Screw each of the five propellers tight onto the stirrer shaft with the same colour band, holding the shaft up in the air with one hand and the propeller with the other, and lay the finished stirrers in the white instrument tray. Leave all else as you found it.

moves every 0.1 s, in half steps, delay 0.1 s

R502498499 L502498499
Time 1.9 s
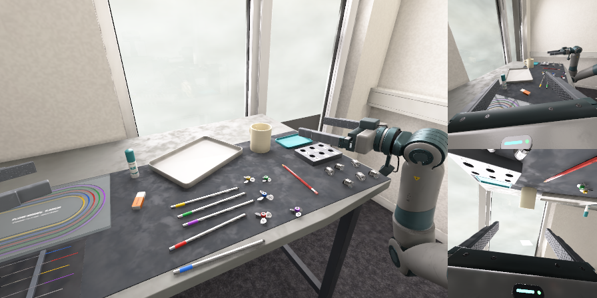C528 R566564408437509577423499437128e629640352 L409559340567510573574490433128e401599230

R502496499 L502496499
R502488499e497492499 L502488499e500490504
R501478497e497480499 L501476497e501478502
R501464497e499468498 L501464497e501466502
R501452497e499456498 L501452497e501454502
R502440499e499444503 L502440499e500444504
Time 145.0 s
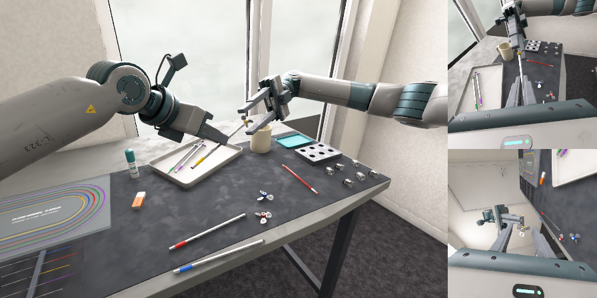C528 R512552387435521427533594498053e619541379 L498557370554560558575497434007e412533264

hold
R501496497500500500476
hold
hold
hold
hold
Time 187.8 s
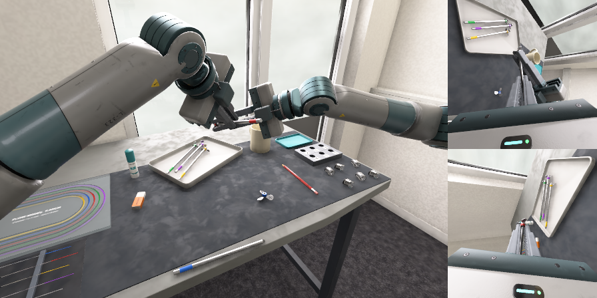C528 R492557395413537532532593481011e633553370 L504548378531568566542428555007e425538280

R503500496513488474500 L499496498486510524500
R500500500509492484500 L499496498493506516500
R497500504504496491500 L499496498496504509500
hold
R496500502
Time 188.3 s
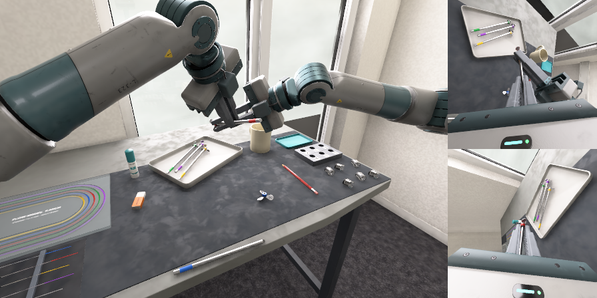C528 R492557395417546530546588491011e631544375 L504548379525577559554439557007e428528286

hold
R498500501
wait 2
R501498497
R502496495500502500540
R502496495500500500540
R502496495500500500540
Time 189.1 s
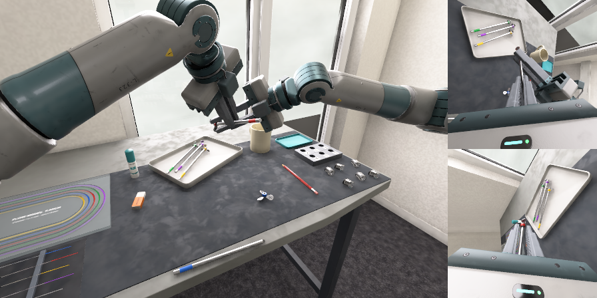C528 R492557395417547530546588490035e631544375 L504548379525577559555439557007e428527287

R500496496500500500521
hold
hold
R501498497500498500500 L500498496
R508494493492484502500 L496500493
R516490491486470503500 L492500490503504501500
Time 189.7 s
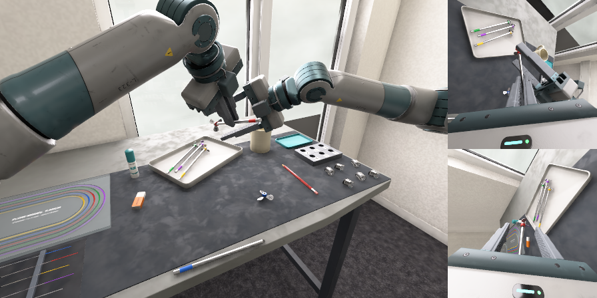C528 R492557395417547530546588490071e631544375 L504548378525577559555439557007e428527287

R520484496482460508500 L489500488505510502500
R523482501480458513500e537468496 L488500486509516504500
R522478506481460515500e520502491 L487500484512520505500
R523476508483462519500e506534485 L487500484515526506500
R525474509487464521500e498548483 L489500483518532508500
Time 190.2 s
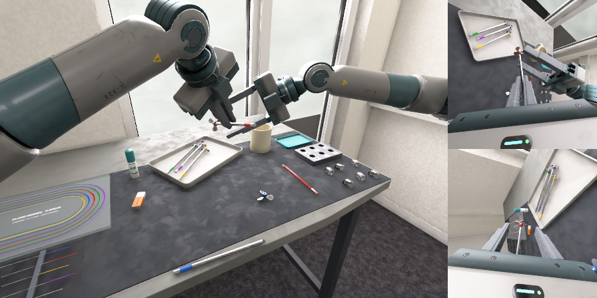C528 R496555395410544502544589491071e638537375 L502549377528575560561438549007e425529283

R529474507491464521500 L488500482521540509500
R532474505495466523500 L488498482523544512500
R533476502498468522500 L488500482525546512500
R532478500498470522500 L488500482525546512500
R529480498502470520500 L488500482525546512500e472510458
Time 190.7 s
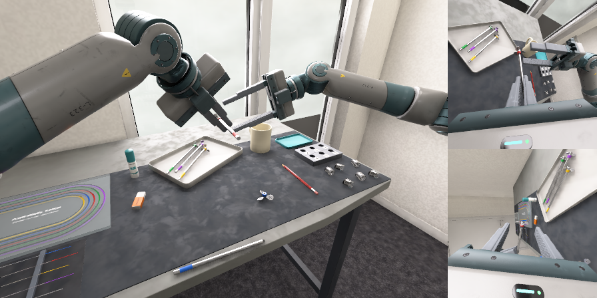C528 R502551397407531479533594495071e638546372 L499549374539569561575438522007e419532275

R526482493502468520500 L488498482525546512500
R524482489505468518500 L487500480525546512500
R520484482505468518500 L488500479525546512500
R518486479508468514500 L488500479525546512500
R514486472508466514500 L488500479526546513500
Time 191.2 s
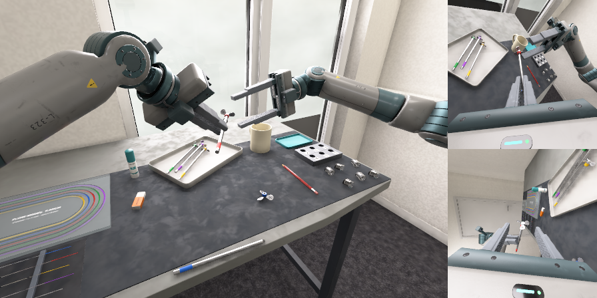C528 R507548396411521460521598503071e633551371 L497550370553563557581444487007e414534267

R511488466510464510500 L487500480526546513500
R506490460510460510500 L486500478526546513500
R496492456508450507500 L485502476524542510500
R486496450504438503500 L482502476521536509500
R477500451502436499500 L483502477515526506500
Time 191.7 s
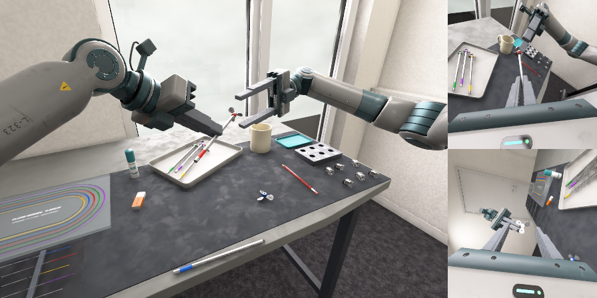C528 R509547390423517438512598513071e623552373 L495550367564559549577455454007e412536263

R472502454498442496500 L485502481509516504500
R477502462498458496500 L490500485
hold
R495498487 L499498494500502500500
L501498497
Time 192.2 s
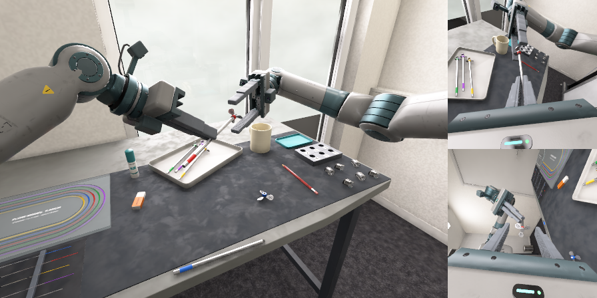C528 R504547383446517418509599515071e600548378 L492551364567558546573460445007e411538260

hold
hold
R500498496500500500463
hold
hold
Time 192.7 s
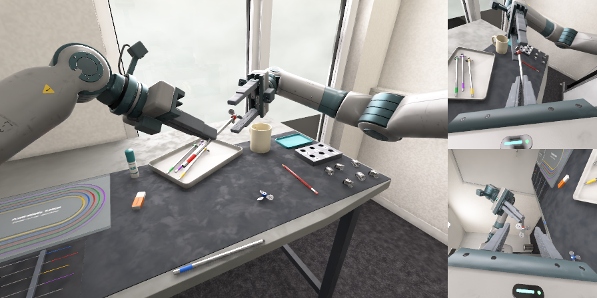C528 R504547383447517417509598515053e599548378 L492551364567558546573459445007e412538260

hold
hold
R499498498485504476494
R499498498462512439500
R501498497438520404500e505470513
R501498497425524384500
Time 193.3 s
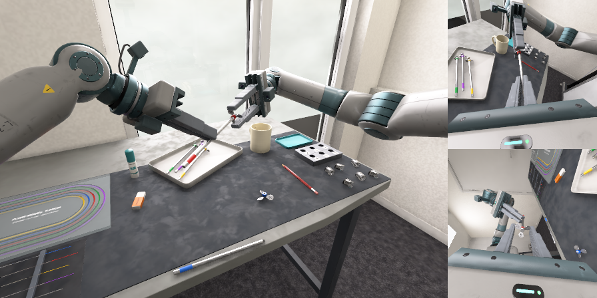C528 R504547383447517417526597504040e599547378 L492551364567558546573459445007e412538260

R501498497421526377500
R501498497419526374500
R500498496419526374500
R500498496418526372500e505462513
R500498496418526372500
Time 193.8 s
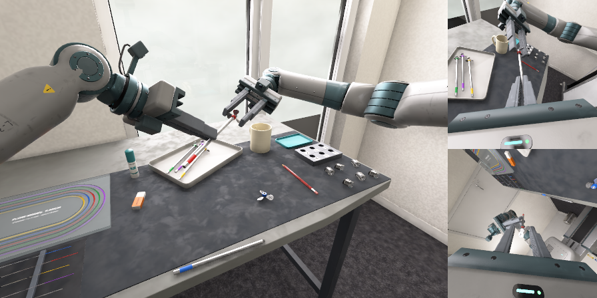C528 R504547383447517417582535455040e602541381 L492551364567558546573459445007e412538260

R500498496418526372500 L501496497
R500498496418526372500
R502498495418526372500
R502498495416526373500e497460511
R500496496416526373500 L499496498503500501500
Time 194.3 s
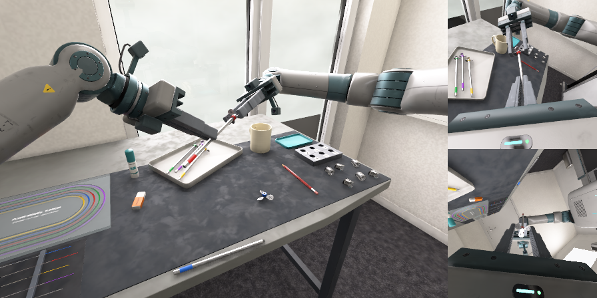C528 R504547383446517417559438449040e605534383 L492551364567559545573459445007e412538261

R501496497416526373500
R501498497416526373500
R501498497417526374500
R501498497417526374500e489462506 L501500497
R500496496417526374500
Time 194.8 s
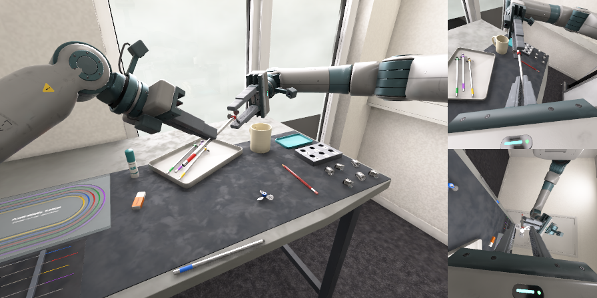C528 R504548383447517417477403495040e606526384 L492551364567558546573460445007e411538261

R500496496418526372500
R500496496418528372500
R498496496418528372500e485458506
R499496498418528372500 L501498497
R499496498419528374500
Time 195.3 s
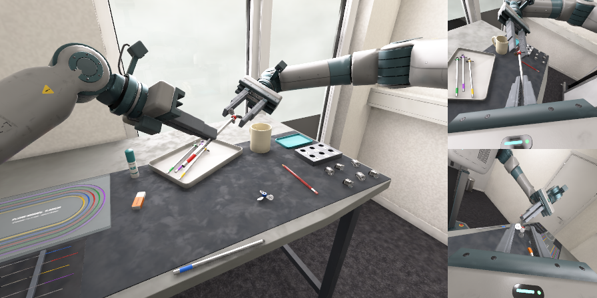C528 R504547383447518417418465545040e605518386 L492551364567558546573460444007e411538260

R499496498419528374500
R501498497419528374500e475460505
R501498497418528372500
R501498497418526372500
R501498497416526373500
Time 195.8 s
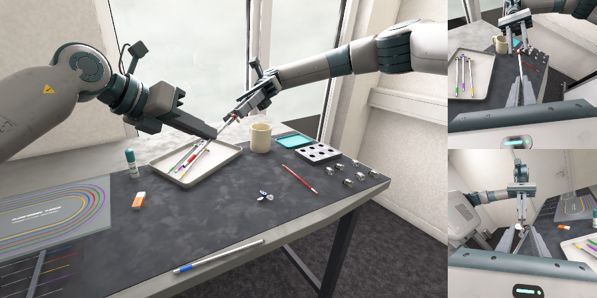C528 R504547383446518417441562552040e603509386 L492551364567558546573460445007e411538260

R501496497417526374500
R501496497432522398500
R503496496457512435500
R500496496478506469500
hold
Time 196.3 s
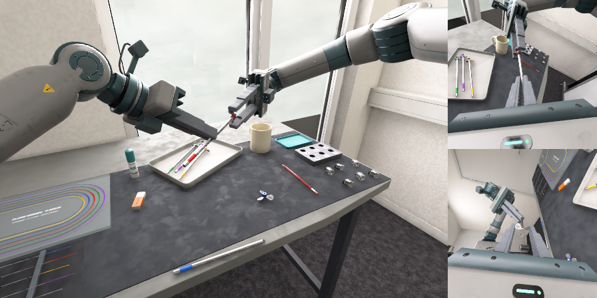C528 R504547383447519417506598518040e600502386 L492551364567558546573460445007e411538261

R501496497
hold
R501496497498500501518
hold
hold
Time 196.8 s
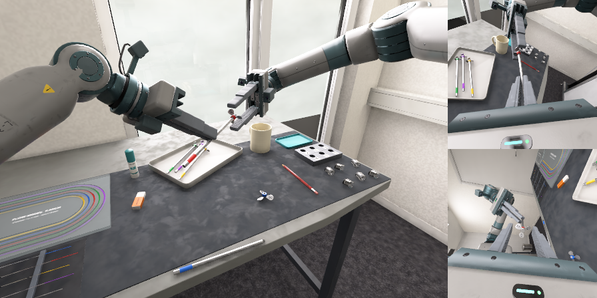C528 R504547383447519417509598516058e599502386 L492551364567558546573460445007e411538260

R500498496514494525500e488508500
R502498495538486561500
R502498495562478596500
R503500496575474616500
R501498497580472625500
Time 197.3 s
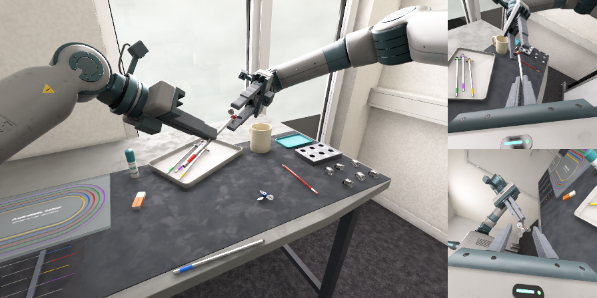C528 R504547382447518417476591535058e600504386 L492551364567558546573460444007e412538260

R501498497581472626500
R501498497583472626500
R501498497583472626500e502536499
R501498497584470627500
R501498497582470628500
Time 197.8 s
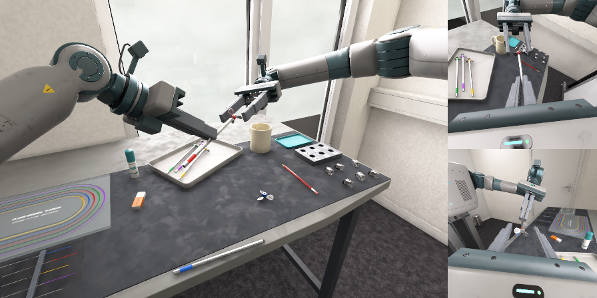C528 R504547382448519417417513555058e603512386 L492551364567558546573460444007e412538260

R501500497582470628500
R501498497581472626500
R501498497581472626500
R501498497582472628500
R501498497582472628500e500540496
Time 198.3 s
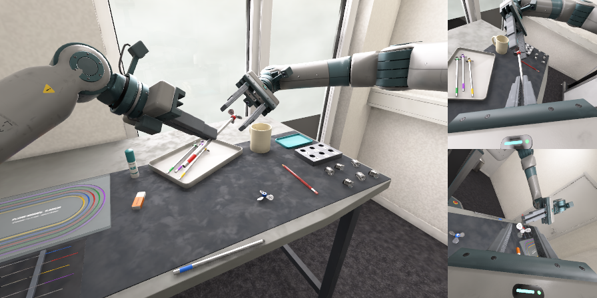C528 R504547383448520417440423519058e605519385 L492551364567558546573460444007e412537260

R501498497582472628500
R500498496581472626500
R498498496581472626500
R498496496584470627500
R501496497584470627500e488542491
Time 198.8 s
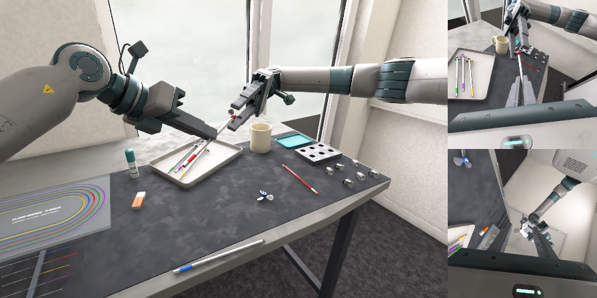C528 R504548383446520418522409464058e606527384 L492551364567558546573460444007e411538260

R501496497584470627500
R501498497581472626500
R500498496581470626500e483540489
R500498496581470626500
R500498496582470628500
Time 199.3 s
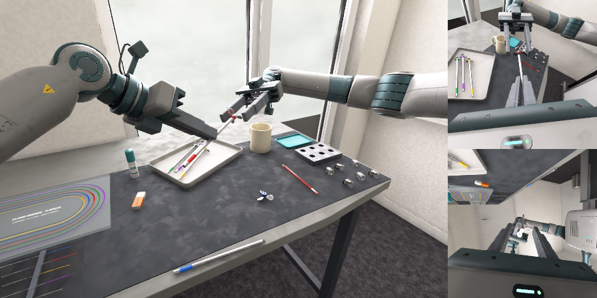C528 R504547383446519418581487443058e606536382 L492551364567558546573460444007e412538260

R500498496582470628500
R501498497582470628500e475534488
R501498497581472626500
R501498497581472626500
R501498497583472626500
